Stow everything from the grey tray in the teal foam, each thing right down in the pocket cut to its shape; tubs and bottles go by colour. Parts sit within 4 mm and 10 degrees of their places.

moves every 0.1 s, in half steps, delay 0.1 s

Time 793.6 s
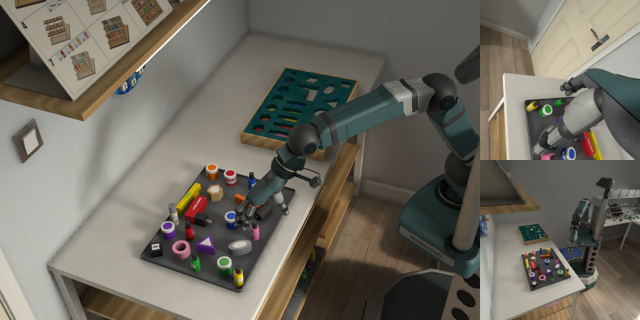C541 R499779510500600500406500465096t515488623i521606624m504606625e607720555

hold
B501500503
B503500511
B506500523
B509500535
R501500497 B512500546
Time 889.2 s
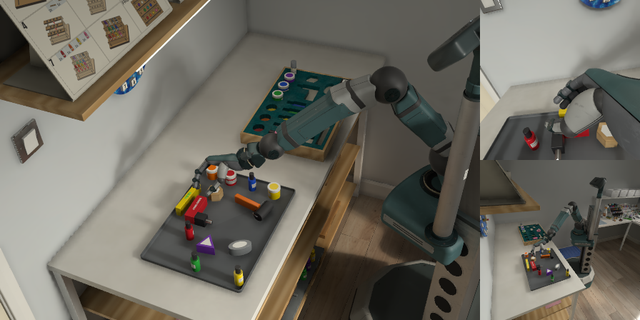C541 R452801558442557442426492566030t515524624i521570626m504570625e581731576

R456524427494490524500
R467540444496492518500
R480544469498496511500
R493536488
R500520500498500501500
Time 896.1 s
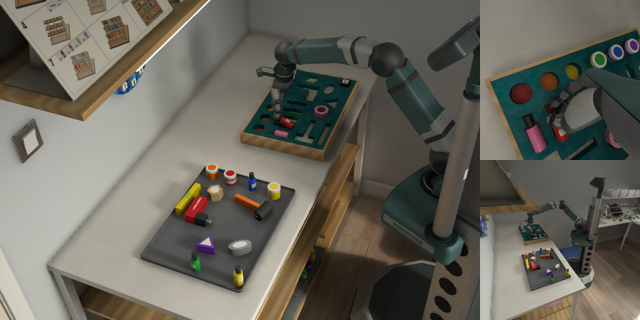C541 R513815663496583445492555583009t516532624i521558626m504556624e589734615

R504504499t500499500i500501500m500501500
R504500499t500497500i500503500m500504500
R506500500t500496500i500504499m500505500
R507500502
R506500504t501500500
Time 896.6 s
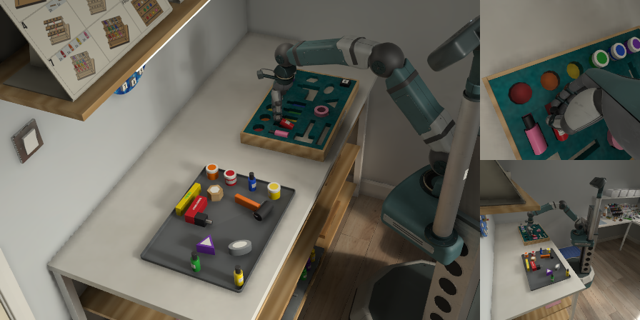C541 R514816663496583445492555583017t516529624i521562626m504560624e589733615

R503498503500502500500t500501500i500503500m500503501
Ri500502500
Rt499501500
R500500500
Rm500501500
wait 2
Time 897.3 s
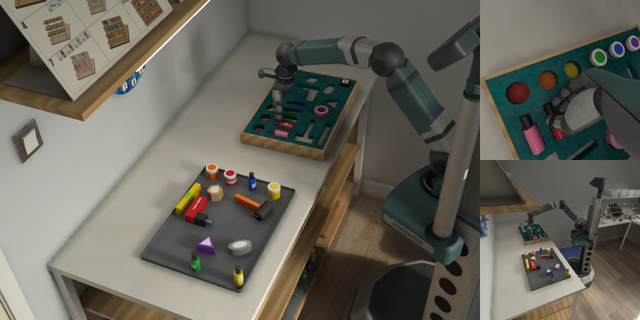C541 R514816664495583445493555583019t515530624i521564625m504564625e590733615

R502502499
hold
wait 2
R499482498
R498466494t500494500i500505500m500506500
R495454474504496505500
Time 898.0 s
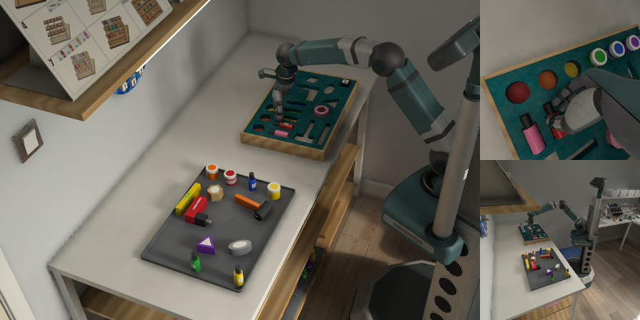C541 R514814663495583445493555583020t515530624i521564625m504564625e590732615

R490454448507492508500
R485462418509488514500
R481478401511486517500
R477490391511484519500
R479494389510484522500
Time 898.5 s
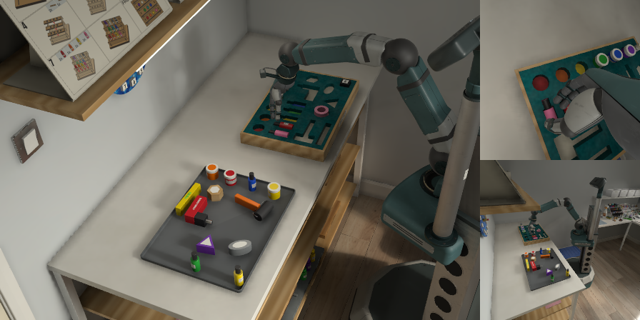C541 R511805646491586450480547586030t515524624i521569625m504570625e599722601

R478494387510482522500
R478494387508482523500
R476496387506482521500
R476496387506482521500
R476496387504482522500
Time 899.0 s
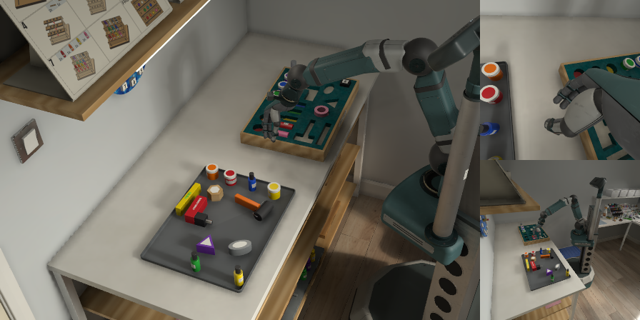C541 R505804618481587455458534584030t515524624i521569625m504570625e608716589

R477496385504480524500
R477496385503480525500
R478496387500482523500
R476496387498482524500
R477496385498480524500
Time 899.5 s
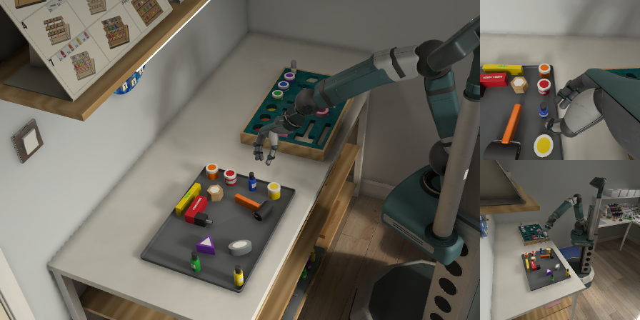C541 R498803590471584453438521576030t515524624i521569625m504570625e612714582

R477496385498480524500
R478496387496480523500
R476498387496482523500
R478498387494482524500
R478498387492482524500
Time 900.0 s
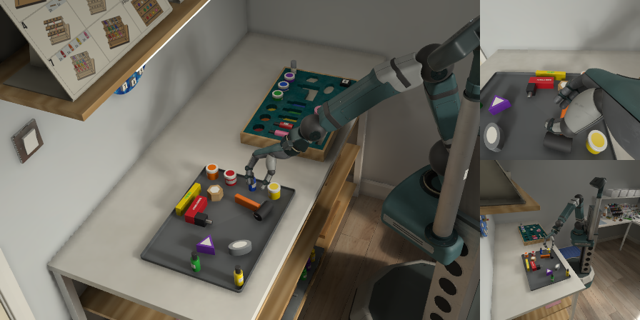C541 R492802561463576446423508564030t515524624i521569625m504570625e609715578

R476496387492482524500
R476498387491482522500
R476498387489484523500
R477500389489484521500
R477500389489484521500
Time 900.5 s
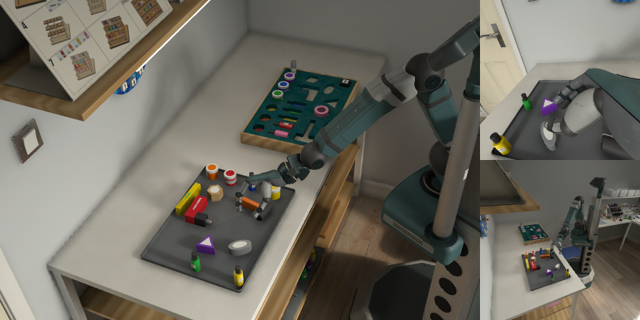C541 R486801533458563435414496551030t515524624i521569625m504570625e601719571

R477502389489484521500
R479508395486486520500
R481526413489488517500
R486540433492492514500
R492544460495494508500
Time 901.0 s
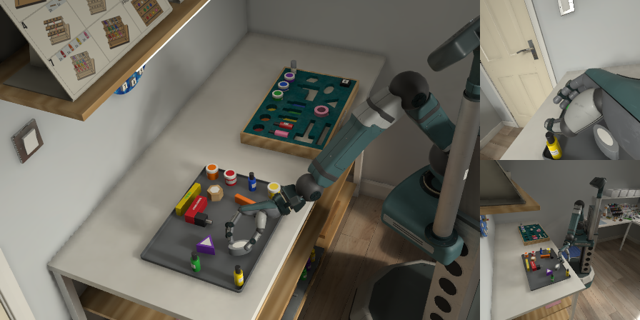C541 R481802509457551425410486542030t515524624i521569625m504570625e592725563

R496538484
R499522496498500501500
R500508500
hold
hold
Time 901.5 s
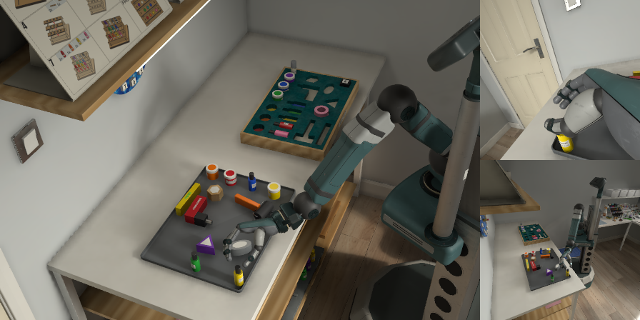C541 R480810504457547423410484540030t515524624i521569625m504570625e585730559

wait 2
R504514499t500503500i500499500
R506528498t500507499i500496499m500498500
R506536498t500505500i500495500m500495500
R504534499500500500500t500504500
R502520499t500503500i500497500m500495500
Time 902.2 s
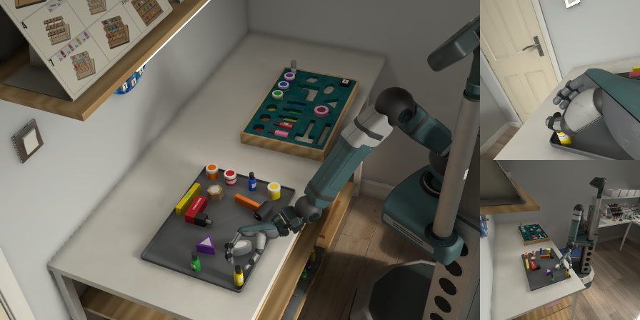C541 R481815503458547423410484540022t515529624i521565625m504567625e583733557

R500508500t500503500i500496500m500495500
Rt500503500i500496500m500495500
Rt500503500i500496500m500495500
Rt500503500i500495500m500495500
Rt500499500i499500500m500495500
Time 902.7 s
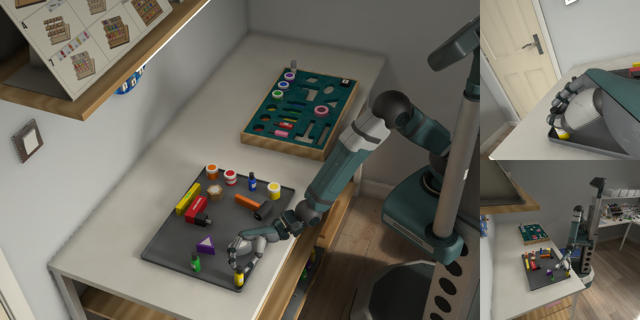C541 R481817503458547422410484540013t515533624i521561625m504560625e582733557

Rt500502499i500499499m500500499
Rt500507498i500497498m500500499
R500498500t500509498i500496499
R500484500t500507498
R501466504i499495499m500498499
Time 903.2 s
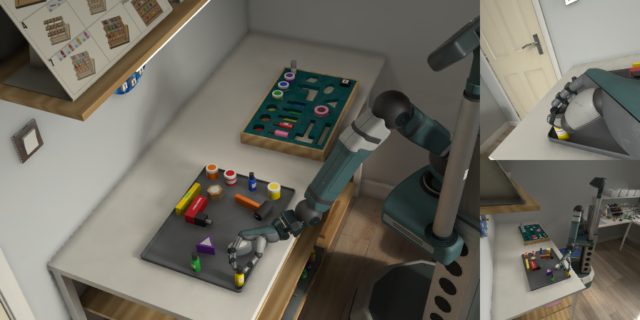C541 R481817503458547423410484540010t515534624i521560625m504559625e583733557

R507450519501502497500i499494498m500497499
R510444539504506494500t501506498
R516452569509508488500t501507498
R519466593511512483500
R523482604510514481500t502509498
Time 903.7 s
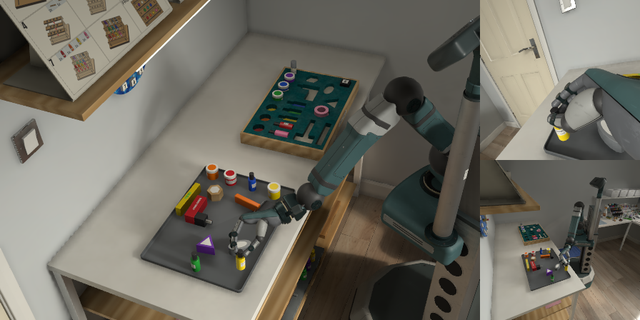C541 R483805514457552426411487543010t515534624i521559625m504558625e594723565

R523492609510516481500i500494498
R523496611511516479500t502510497
R523496611511516479500
R521496611510518479500
R521498611509518478500
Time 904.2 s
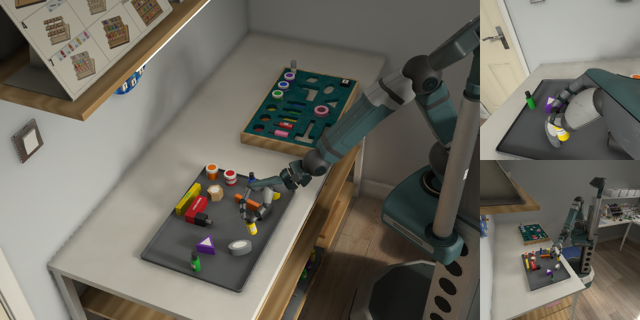C541 R489804541458566438416498555010t515534624i521560625m504558625e605717574

R522496613507518478500
R522496613507518478500
R522496613507518478500
R520496614504520477500
R521498616503520478500
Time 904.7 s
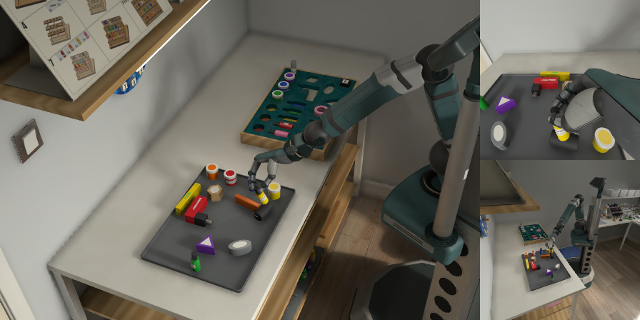C541 R495803567462576447426509566009t515534624i521560625m504558625e612714579

R521496616503520478500
R521496616503520478500
R522498618501520478500
R522498618500520477500
R522498618498520477500
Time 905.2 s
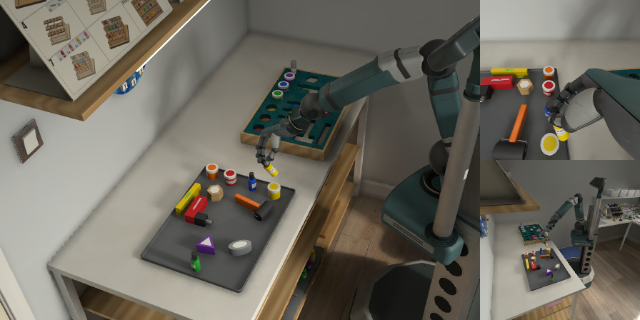C541 R501803598469584455444522580009t515534624i521560625m504558625e613714585

R522498618498520477500
R523498617496520478500
R523498617494520479500
R522498620494518479500
R522498620492518479500
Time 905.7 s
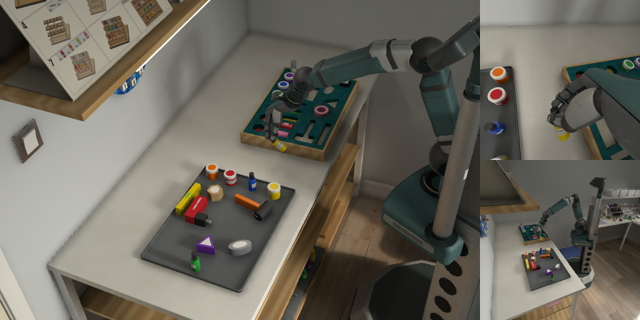C541 R507802626479587456464535587009t515534624i521560625m504558625e607717593

R524500619493518481500
R525500616491518482500
R525500614491516482500
R522502613489516483500
R523508609489514483500
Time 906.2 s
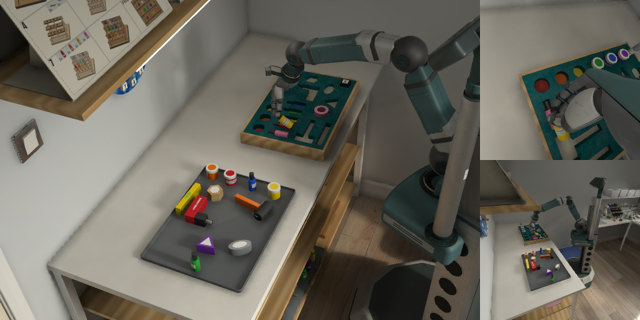C541 R513802655487587452484546587009t515534624i521560625m504558625e598725607

R521524592490512484500
R515540571492508490500
R509544542496506495500
R504538518
R501522502500500500500
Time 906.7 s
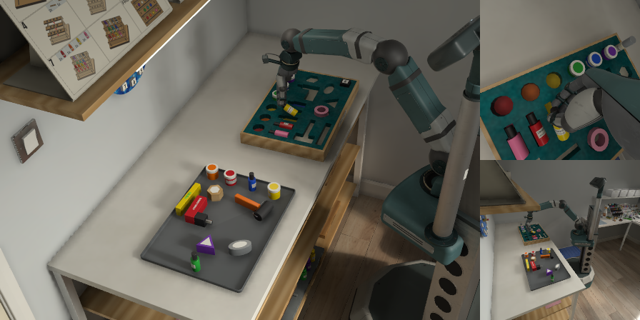C541 R517810674491584447497553585009t515534624i521560625m504558625e592734619

hold
hold
hold
R502502499499498498500
R501506497499494496500
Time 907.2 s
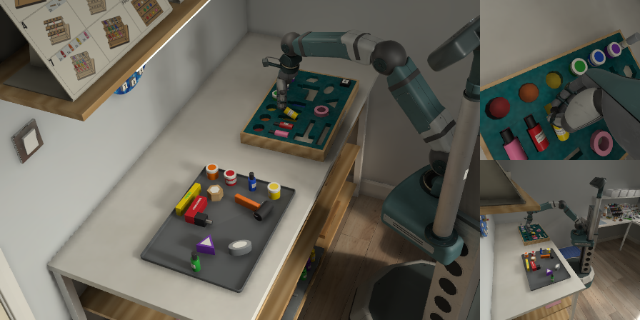C541 R517811673491584447496553585009t515534624i521560625m504558625e591734619

R501512497499494496500
R501516497499496498500
R502520499499498498500t501509498i500493498m501497499
R502518499t500506498i500495498
R502512499t500502500i500498500m500499500
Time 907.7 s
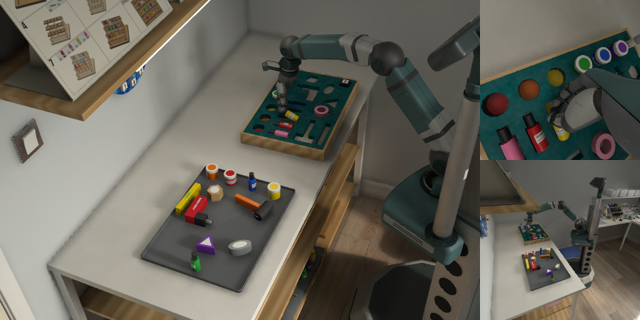C541 R518816673495584445494554584010t516534624i521560625m504558625e590736620

Rt499499500i500501500m499502500
R506502498t499497500i500503500m499504500
R506502500
R509500501
R506498504500502500500m500503500
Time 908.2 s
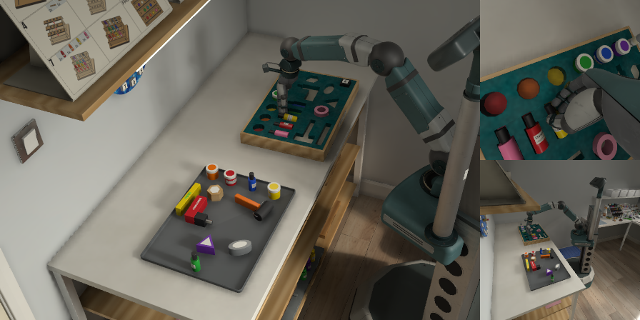C541 R519816673495584445494554584016t515531624i521563625m504561625e590735620

Rt500499500
hold
hold
hold
R500482500
R498464494501498502500t500494500i500506500m500506500
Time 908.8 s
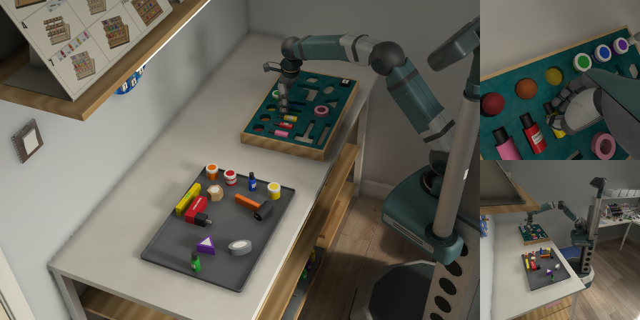C541 R519815673495584445495554584018t515530624i521563625m504564625e591735620

R488452472504496505500
R478454446507492508500
R466464419511488513500
R460478402512486517500
R455490393511484519500
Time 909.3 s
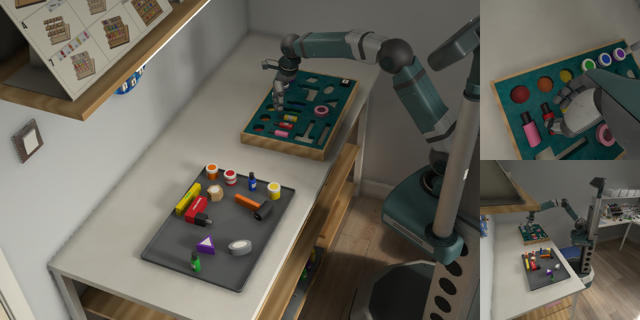C541 R512806659491587451483547586030t515525624i522569625m504570625e595727609

R453494389512484521500
R454494391510484522500
R454494391510484522500
R453494389508482521500
R453494387506482521500
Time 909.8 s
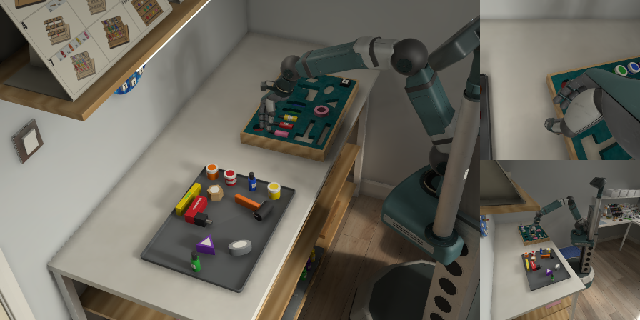C541 R500804631481588457462534586030t515525624i522569625m504570625e600720595

R453496389506482523500
R455496389504482524500
R455496389503484525500
R455496389500484523500
R453496389500484523500
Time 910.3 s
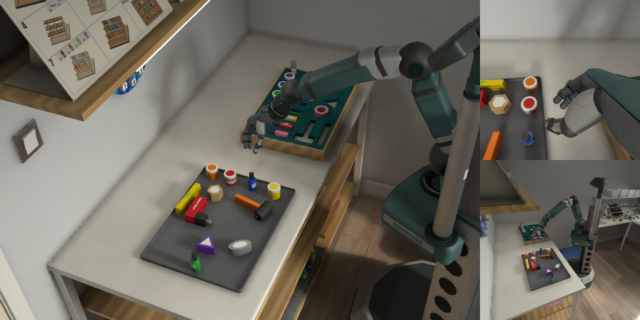C541 R488803604470585456444521580030t515525624i522569625m504570625e602718587

R453496389500482523500
R453496389498484524500
R454498391498484524500
R454498391496484525500
R456498391496484525500
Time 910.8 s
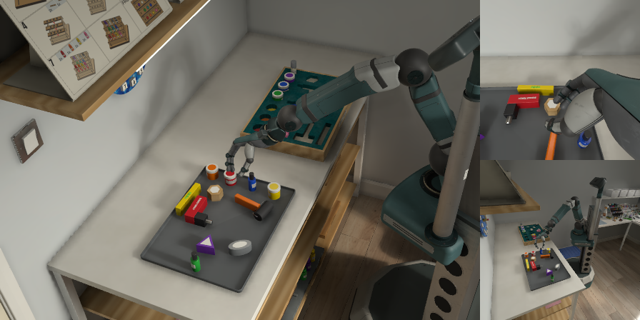C541 R476802576460577450429508570030t515525624i522569625m504570625e597720581

R456498391494486524500
R454498391494486524500
R454496391492486524500
R454498391492486524500
R455498393491486522500
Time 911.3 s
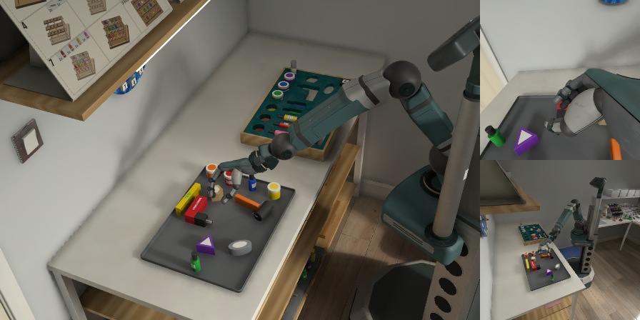C541 R465801551453566442421497561030t515525624i522569625m504570625e591724575

R453500396489488523500
R455502395489488521500
R457506399489488521500
R462522414490490519500
R469538433493492515500
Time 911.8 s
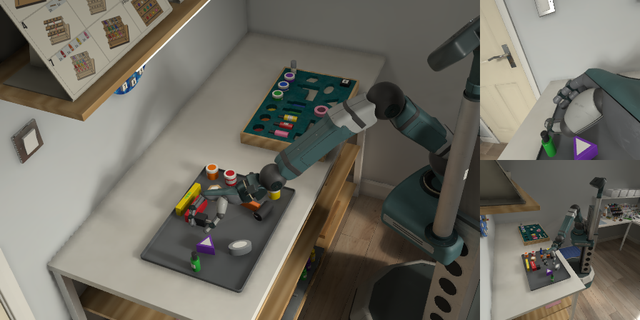C541 R453802522449550430416486552030t515525624i522569625m504570625e577736564

R481544460495496508500
R492540484
R499522498
hold
hold
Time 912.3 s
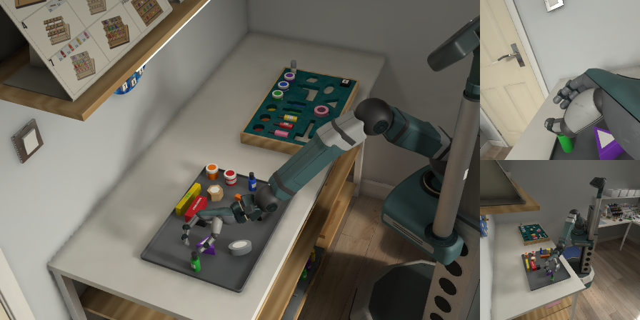C541 R450809517448547428415484551030t515525624i522569625m504570625e572742562

R503508501
R504518499
R504528499t500504500i499498500m501499500
R504532499501500502500i500496500m500496500
R502528499t500504500i500495500
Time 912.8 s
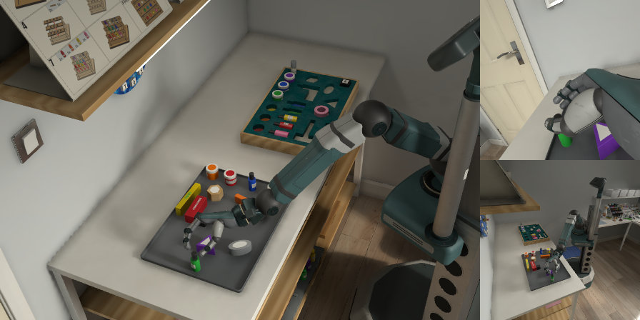C541 R451814516448547428415484550026t515527624i521567625m504568625e570744561

R500522500500500500500t500504500i500495500m500496500
R500512500i500495500m500496500
Rt500503500i500495500m500496500
Rt500503500i500495500m500496500
Rt500503500i500495500m500496500
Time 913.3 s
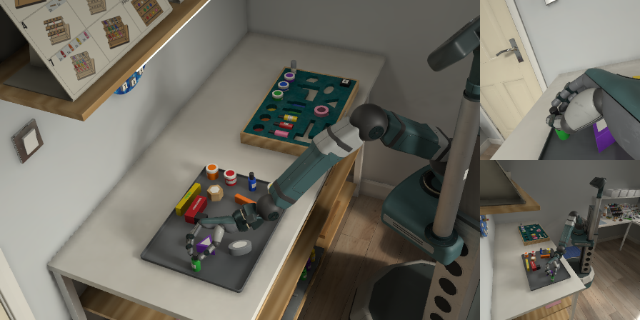C541 R451817516448547428415484550014t516532624i521560626m504562625e569745561

Rt499499500i500499500m500496500
Rm500496500
Rm500496500
Rm500498500
R500498500t500505499i500496499m500500499
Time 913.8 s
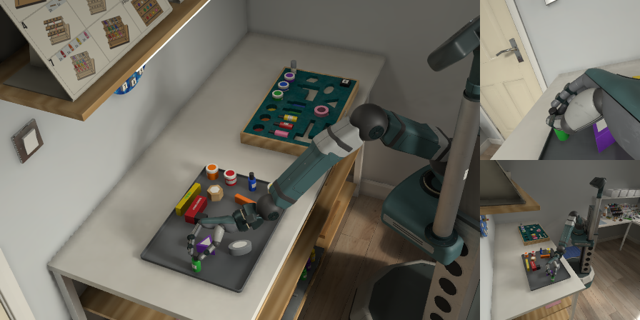C541 R451817516448547428415484550013t515530624i521559626m504557625e569745561

R500484500t501509498i499494498m500500499
R501464502t501512497i499492498m500498499
R507440514501502497500t501510497
R514428531504504494500m501496499
R526432559507506489500i500492497
